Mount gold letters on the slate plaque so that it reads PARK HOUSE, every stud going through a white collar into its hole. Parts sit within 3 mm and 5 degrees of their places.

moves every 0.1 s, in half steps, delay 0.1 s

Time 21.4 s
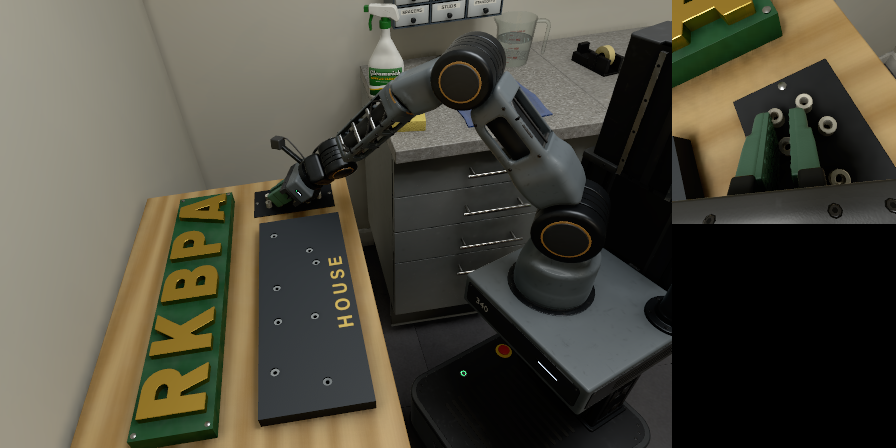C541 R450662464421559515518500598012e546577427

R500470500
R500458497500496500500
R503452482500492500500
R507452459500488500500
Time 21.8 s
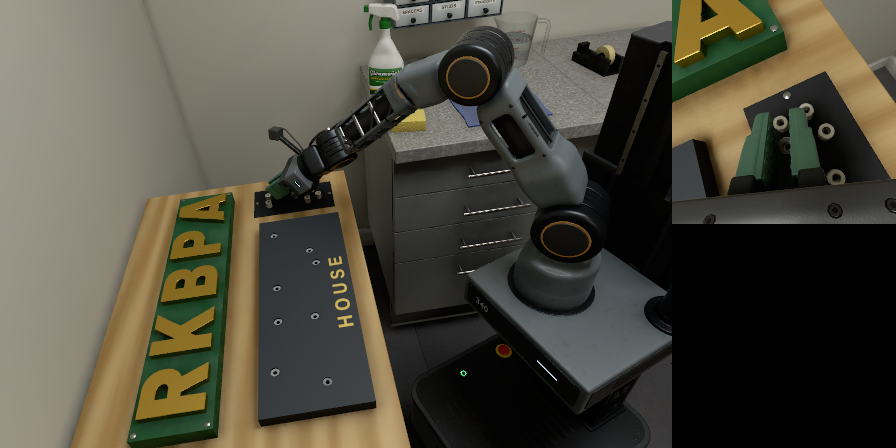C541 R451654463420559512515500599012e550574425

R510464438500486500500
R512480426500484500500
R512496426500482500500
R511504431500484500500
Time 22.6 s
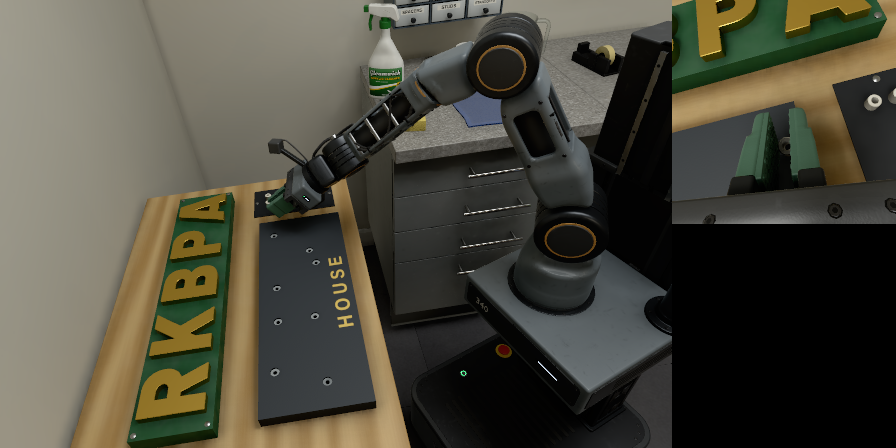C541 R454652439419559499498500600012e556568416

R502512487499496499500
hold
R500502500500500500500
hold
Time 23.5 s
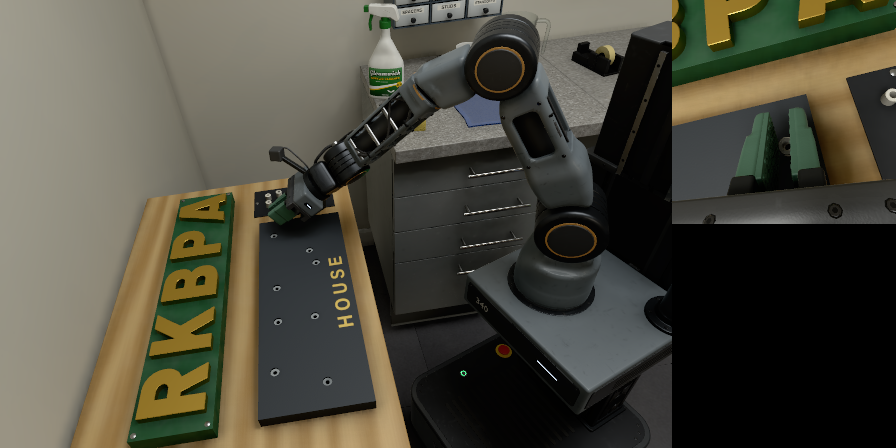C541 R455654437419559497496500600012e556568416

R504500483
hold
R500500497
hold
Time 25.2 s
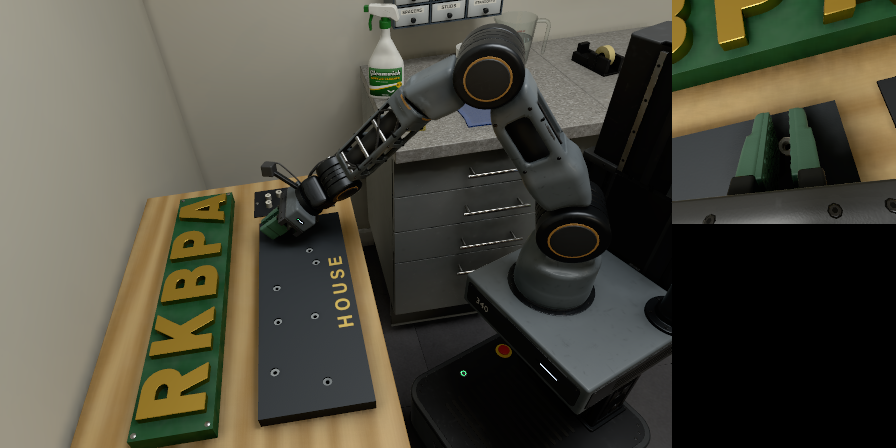C541 R451658431419559497496500600012e551571415

hold
hold
hold
hold
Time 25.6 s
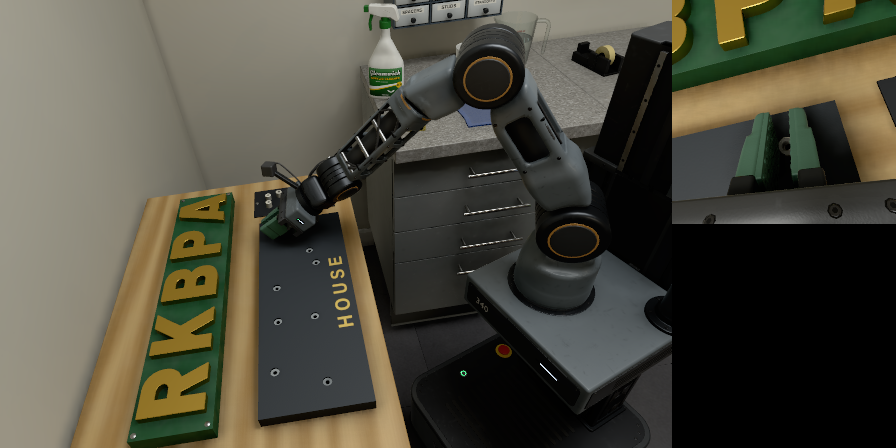C541 R451658431419559497496500600017e551571415

hold
R500492500
R500482500
R504468504500502500500
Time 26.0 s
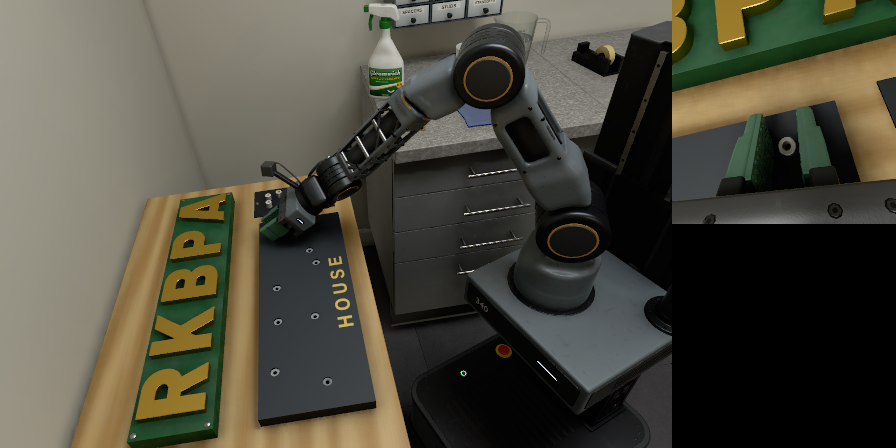C541 R451658431419559497496500600022e551571415

R508458512500504500500
R518460529500506500500
R529470551499510499500
R542482569499514499500
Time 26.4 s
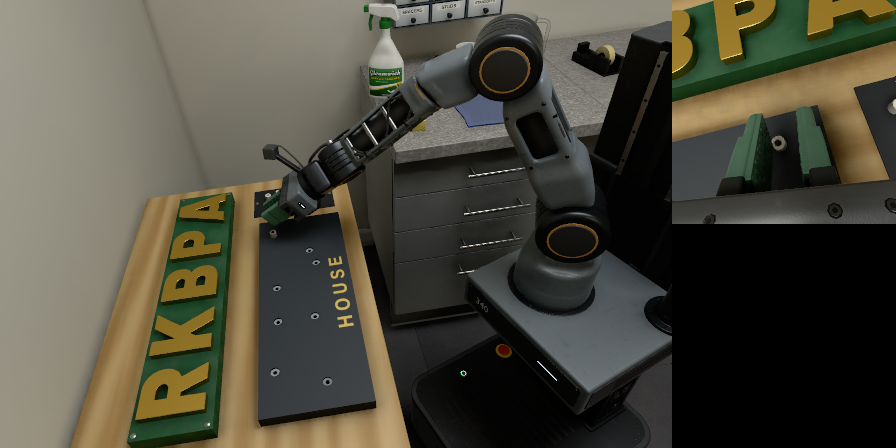C541 R454649437419559500501500600022e558567415

R553492584500518500500
R554498588500520500500
R553502587500520497500
R548508578500518497500
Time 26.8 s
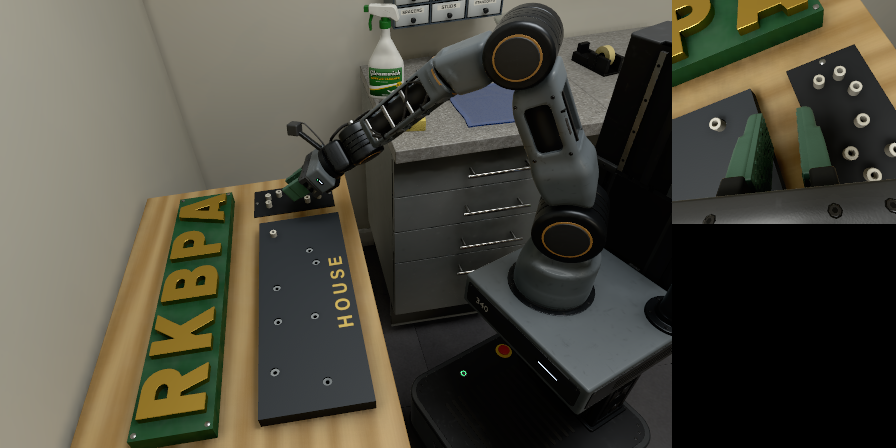C541 R466648455421560511514501599022e563565418

R542514569500516500500
R533520556500512500500
R523526541501508499500
R517528528501506499500
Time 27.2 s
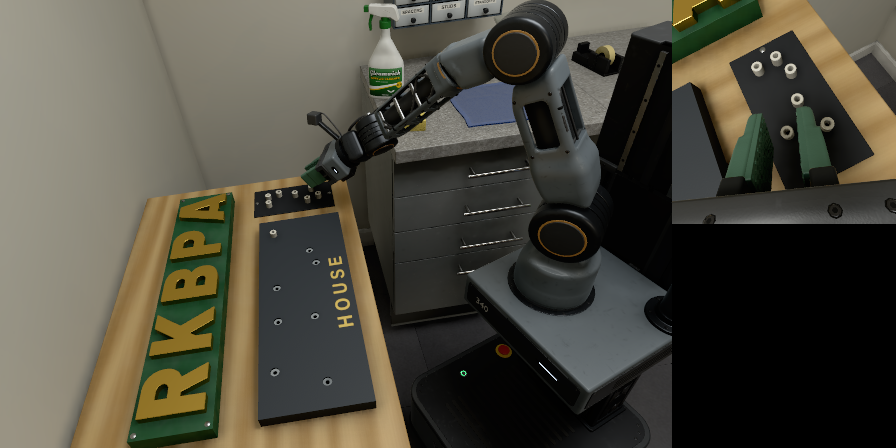C541 R472651467422560518523501597022e564566421

R510524518500506500500
R506516510
R503508503
hold
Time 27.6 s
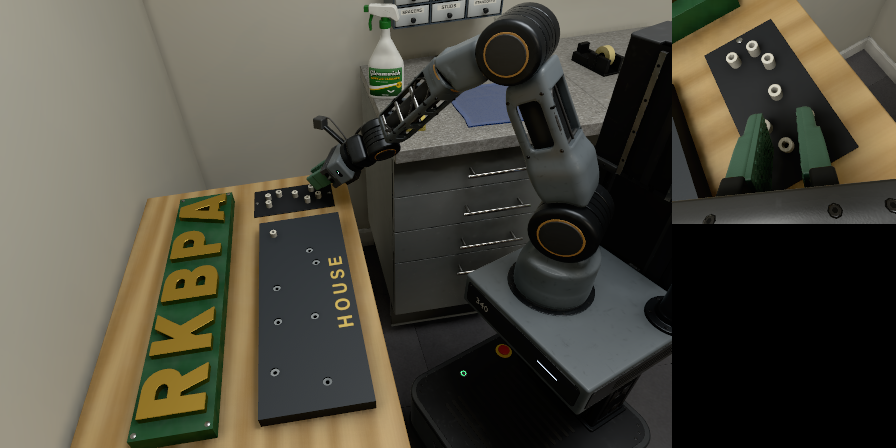C541 R474656470423560520526501597022e563567424

hold
hold
R495510497
R490520495499500499500
R490526495
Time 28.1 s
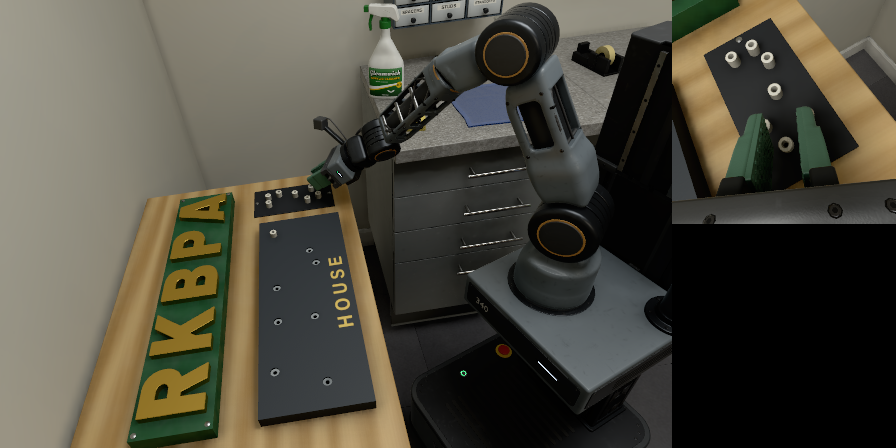C541 R474657470423560520526501597022e561568424

R495526497
R499520499
R500516500
hold
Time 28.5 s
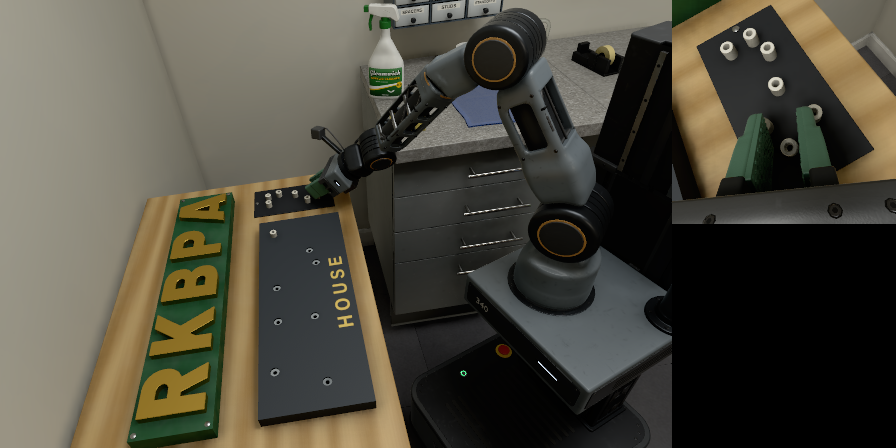C541 R473662469423561520526501597022e559569426

hold
hold
R500500500500500500477
hold
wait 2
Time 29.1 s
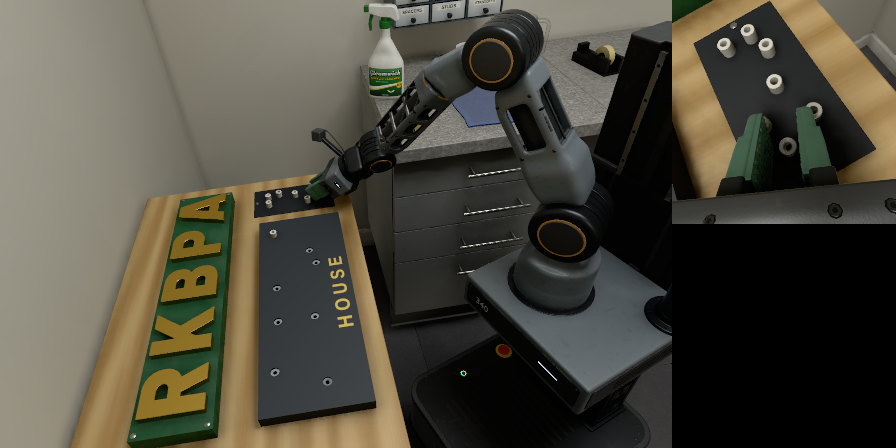C541 R473663469423561520526501597021e558570426

hold
hold
R500494500
R500484500
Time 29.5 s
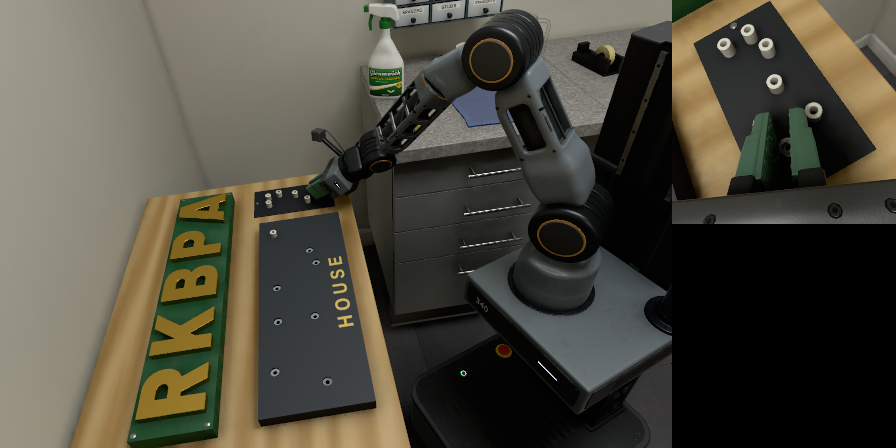C541 R473663469423561520526501597012e558570426

R500470497
R500458494500496500500
R501456480500494500500
R501458459500490500500
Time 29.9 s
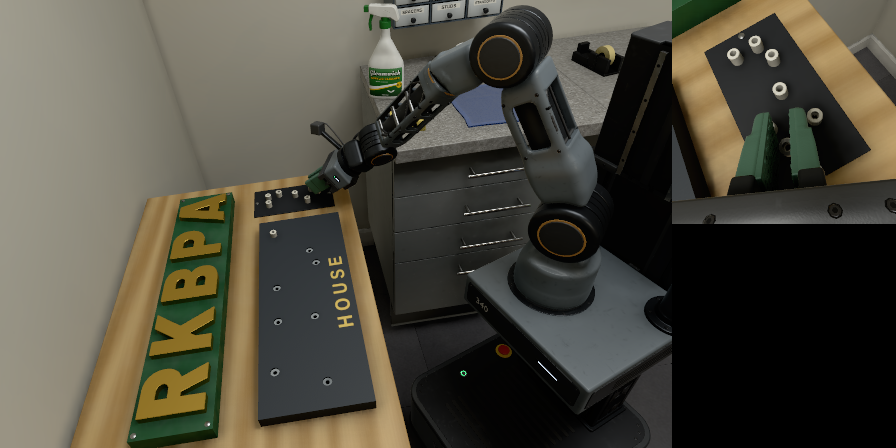C541 R473656468423561519524501597012e563567422

R500466433500486500500
R501480414500480500500
R503492404500478500500
R504498398500476500500
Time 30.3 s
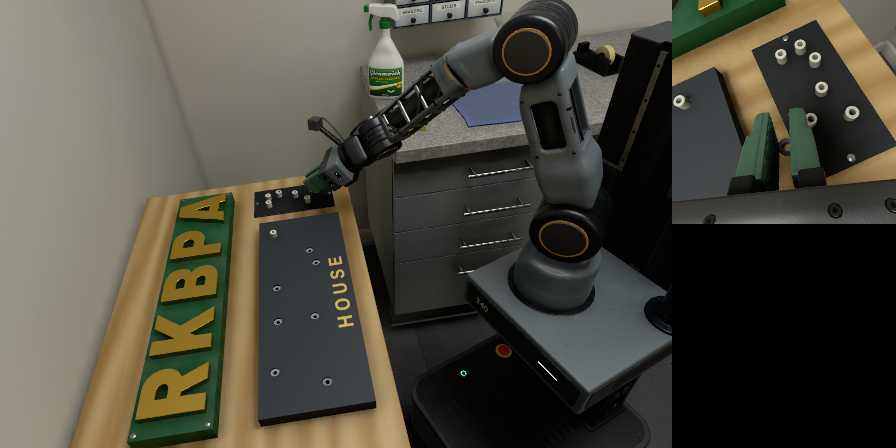C541 R473650456421561512515501599012e567564417

R503502404500478500500
R503504412500480500500
R502506424499482501500
R503508434499486501500
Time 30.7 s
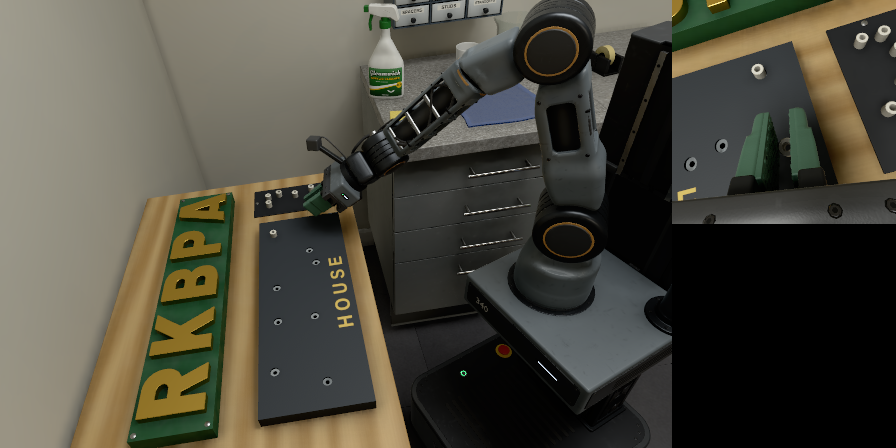C541 R474650436420561499499500600012e571562411

R502514445500490500500
R501518456500492500500
R500520470499494499500
R501516480499496499500
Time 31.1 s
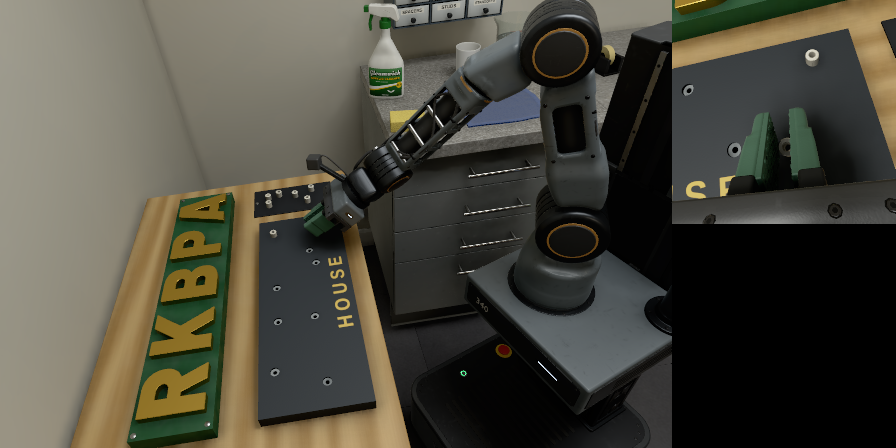C541 R475653423420560493491500600012e571562409

R501512489500498500500
hold
hold
hold
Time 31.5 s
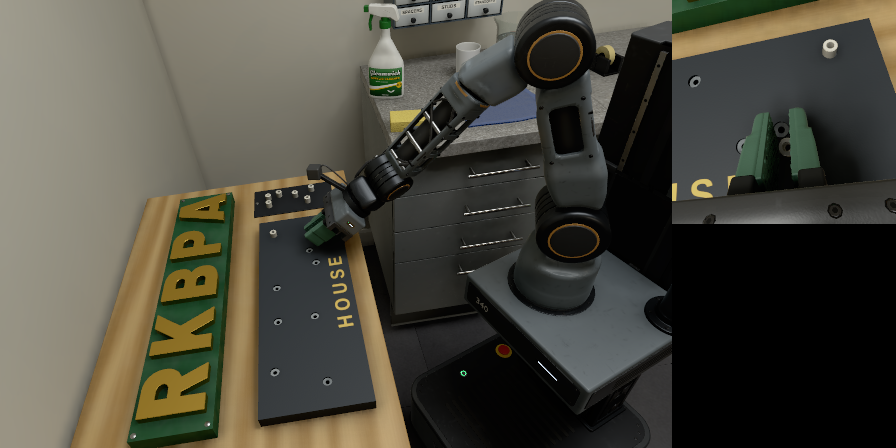C541 R475655421421560491489501599012e569562409

R493502495
R484504490
R481506490
R482506492
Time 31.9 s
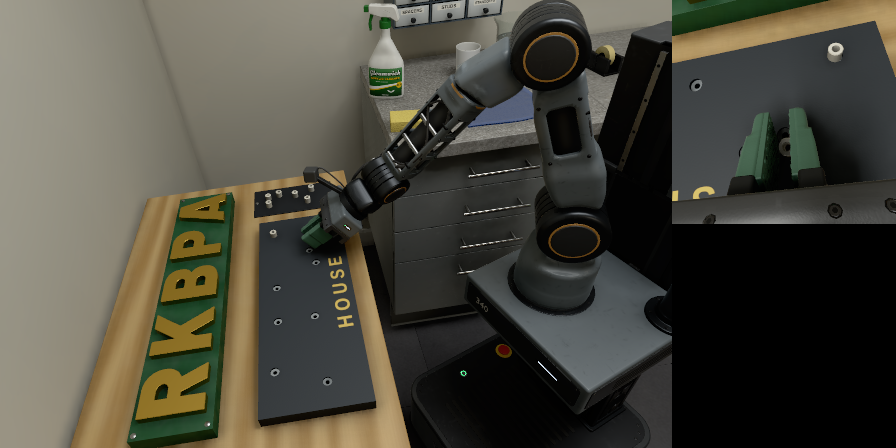C541 R473656419421560491489501599012e568562409

R488508495
R492510497
R497508500
R500508500
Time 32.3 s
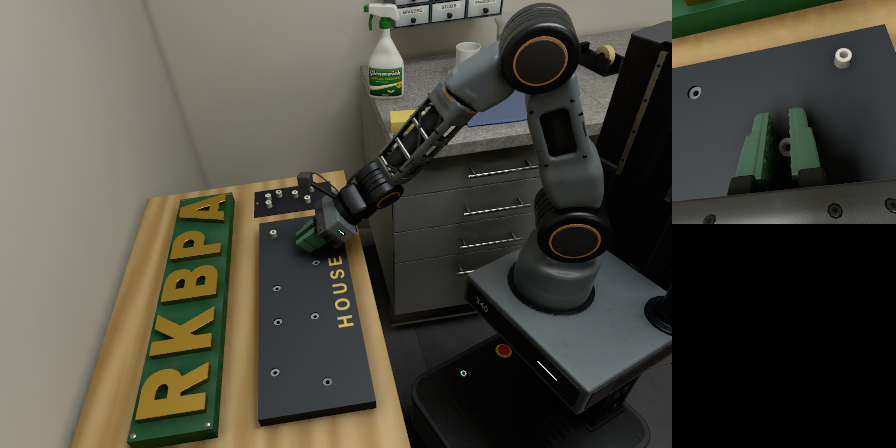C541 R470658418421560491489501599012e565563409

hold
hold
R500502500500498500510
hold
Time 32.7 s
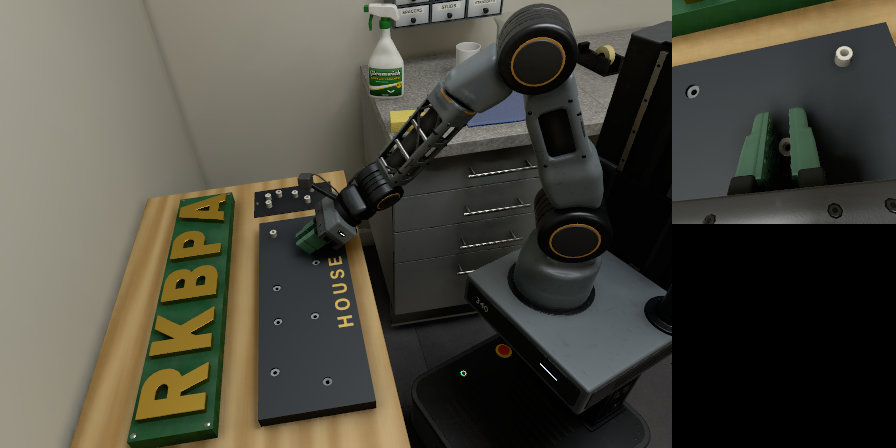C541 R470658418421560491489501599012e564564409

hold
hold
R500496500
R500488500
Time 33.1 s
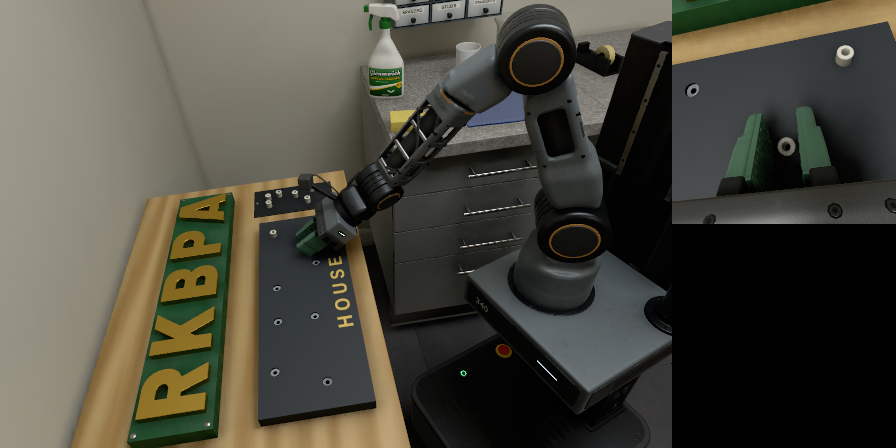C541 R470658418421560490488501599022e564564410

R500476503500502500500
R499466514500504500500
R498462528500506500500
R498470552500510500500
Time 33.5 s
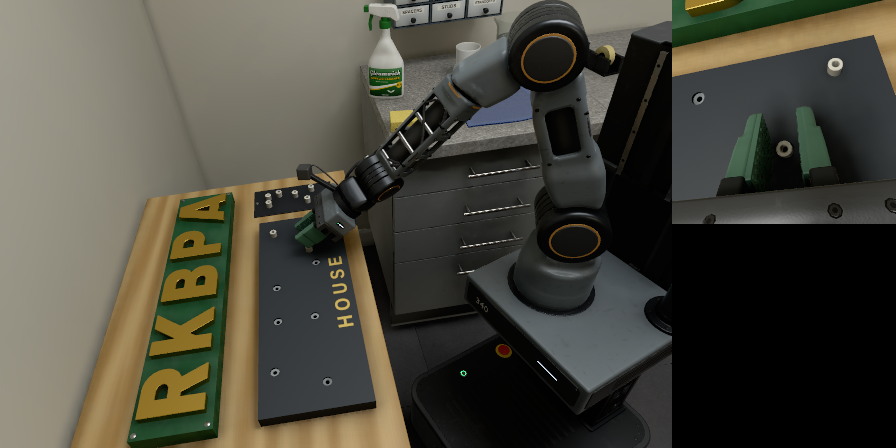C541 R470652421421560492491501600022e568562409

R497482578500514500500
R495492597500518500500
R495498606501520499500
R495500606501520499500
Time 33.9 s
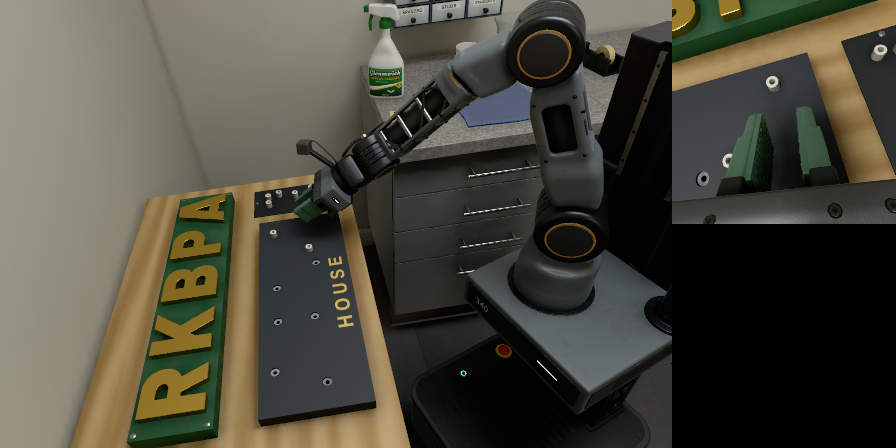C541 R469650437420560500501501600022e568563412

R495504600500520500500
R497508588500518500500
R498514576500516500500
R498522558501512501500
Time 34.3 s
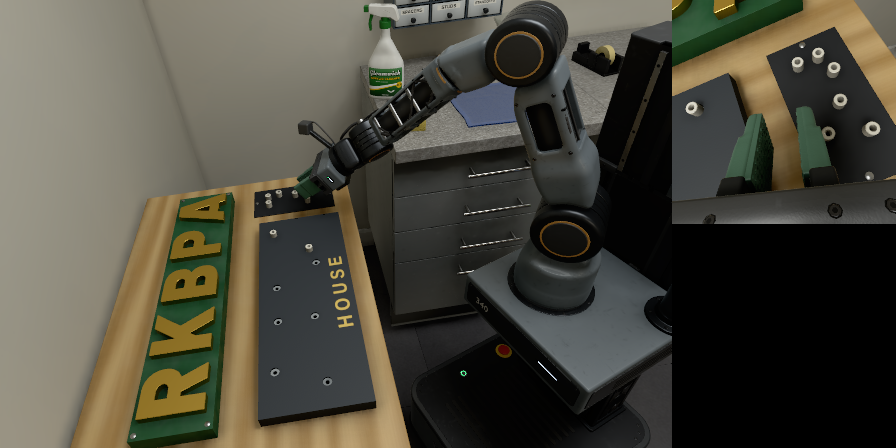C541 R468651458421561511514501599022e564565418

R499528541501508501500
R498526525500506500500
R500520516
R499512508
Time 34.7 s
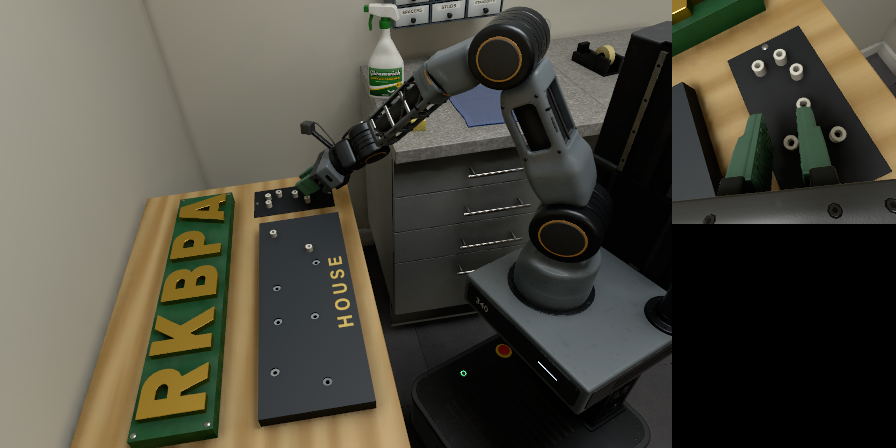C541 R468656466422560515520501598022e560568423

hold
hold
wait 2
R495508497
R490516495
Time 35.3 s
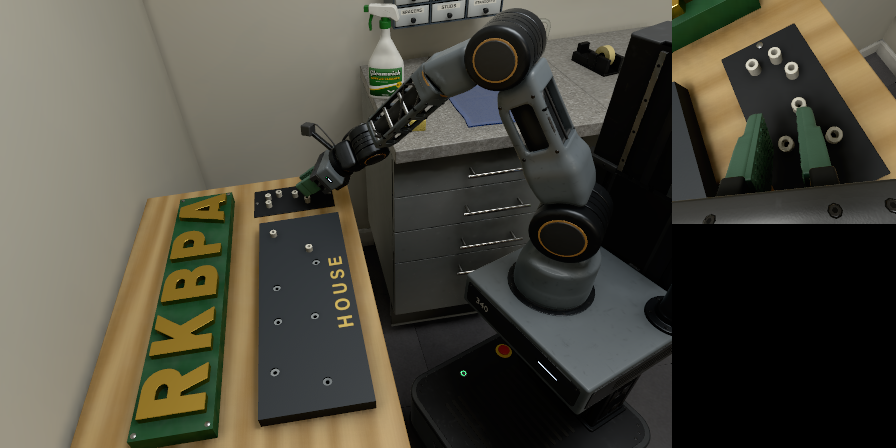C541 R468657466422560516520501598022e558569424

R492520497
R496518498
R499516499
R499512499
